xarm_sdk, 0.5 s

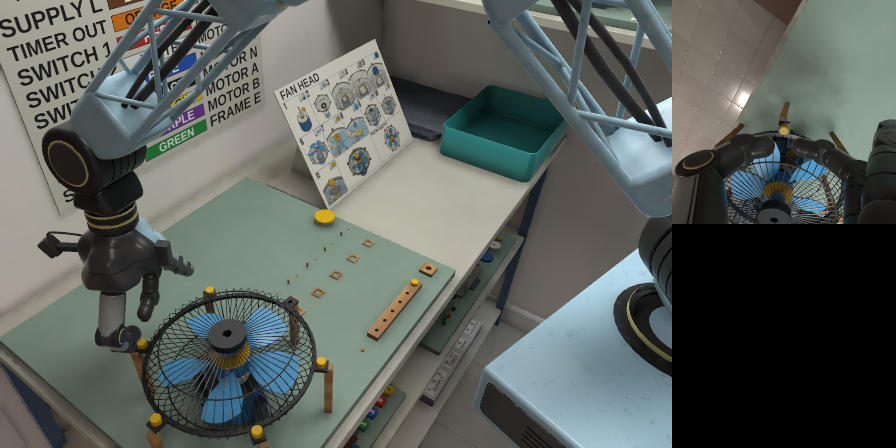R 555 495 175, -7 7 -100, 73 -68 -9, 21, tips 0 -23 158, 30 121 160, 0 21 160, -30 123 159. Base. Camera -1 584 763, 61 -49 -63, -61 -79 2
arm.set_servo_cartesian([554.6, 495.1, 175.2, -174.6, -0.2, 47.1])
arm.set_gripper_position(117)
arm.move_thumb(0.0, -23.4, 158.2)
arm.move_index(30.3, 121.3, 160.1)
arm.move_middle(0.0, 21.0, 160.1)
arm.move_ring(-30.3, 123.1, 158.5)
base.move(0.0, 0.0, 0.0)

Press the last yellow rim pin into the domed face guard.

arm.set_servo_cartesian([537.3, 391.8, 211.3, -175.9, 0.0, 63.0])
arm.move_thumb(0.0, -23.5, 158.3)
arm.move_index(30.3, 125.5, 155.9)
arm.move_middle(0.0, 21.2, 160.1)
arm.move_ring(-30.3, 125.0, 157.0)
base.move(-0.1, 0.0, 0.0)
